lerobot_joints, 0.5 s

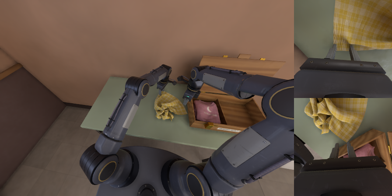R joints -17 24 -9 97 -18 64 -43, 458 -182 137, 0 0 -100, 88 -47 0, 26. L joints -24 75 -7 38 -12 74 -90, 631 -27 13, 0 1 -100, -90 43 0, 42. Torso joints 424. Base. Camera 47 11 651, 61 9 -79, 15 -99 0
{"right_j1.pos": -17.4, "right_j2.pos": 23.7, "right_j3.pos": -8.5, "right_j4.pos": 97.4, "right_j5.pos": -18.4, "right_j6.pos": 63.5, "right_j7.pos": -43.3, "right_grip.pos": 23, "left_j1.pos": -24.2, "left_j2.pos": 75.4, "left_j3.pos": -7.2, "left_j4.pos": 38.1, "left_j5.pos": -12.4, "left_j6.pos": 74.4, "left_j7.pos": -89.5, "left_grip.pos": 38, "t1.pos": 423.8, "forward.pos": 0.0, "left.pos": 0.0, "turn_left.pos": 0.0}

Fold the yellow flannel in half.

{"right_j1.pos": -17.5, "right_j2.pos": 23.7, "right_j3.pos": -8.5, "right_j4.pos": 97.4, "right_j5.pos": -18.4, "right_j6.pos": 63.6, "right_j7.pos": -43.3, "right_grip.pos": 23, "left_j1.pos": -24.2, "left_j2.pos": 74.6, "left_j3.pos": -7.3, "left_j4.pos": 40.5, "left_j5.pos": -12.5, "left_j6.pos": 72.9, "left_j7.pos": -89.2, "left_grip.pos": 26, "t1.pos": 423.6, "forward.pos": 0.0, "left.pos": -0.2, "turn_left.pos": 0.0}
